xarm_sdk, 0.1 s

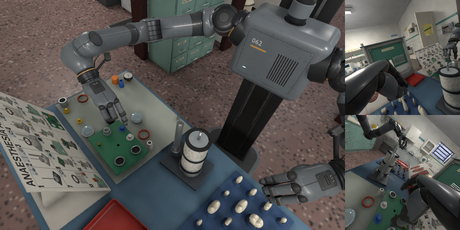R 588 -298 147, 0 23 -97, 23 95 23, 50, tips 17 1 124, 28 92 125, 6 44 75, -13 40 67. L 529 177 235, 23 -53 -82, -84 31 -44, 0, tips 16 -38 123, 24 -49 124, 6 -50 124, -13 -51 121. Base. Camera 849 101 723, -53 -35 -77, -62 78 7
right.set_servo_cartesian([588.0, -297.7, 147.2, 166.9, -3.2, 167.1])
right.set_gripper_position(443)
right.move_thumb(17.2, 1.1, 123.7)
right.move_index(27.7, 91.7, 125.1)
right.move_middle(5.6, 43.5, 75.2)
right.move_ring(-13.1, 40.4, 67.2)
left.set_servo_cartesian([529.3, 177.2, 235.4, -151.9, -21.8, -121.7])
left.set_gripper_position(0)
left.move_thumb(15.7, -38.1, 123.2)
left.move_index(23.6, -48.9, 124.3)
left.move_middle(5.6, -50.1, 124.0)
left.move_ring(-13.0, -51.5, 121.0)
base.move(0.0, 0.0, 0.0)

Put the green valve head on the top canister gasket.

right.set_servo_cartesian([600.4, -336.7, 127.1, 164.9, -1.4, 169.7])
right.set_gripper_position(448)
right.move_thumb(17.2, 0.6, 124.1)
right.move_index(27.5, 92.0, 125.3)
right.move_middle(5.6, 43.4, 75.2)
right.move_ring(-13.1, 40.4, 67.3)
left.set_servo_cartesian([529.4, 177.2, 235.3, -152.0, -21.8, -121.7])
left.move_thumb(15.8, -41.2, 122.4)
left.move_index(23.6, -50.7, 124.2)
left.move_middle(5.6, -49.9, 123.3)
left.move_ring(-13.5, -52.1, 121.1)
base.move(0.0, -0.1, 0.0)
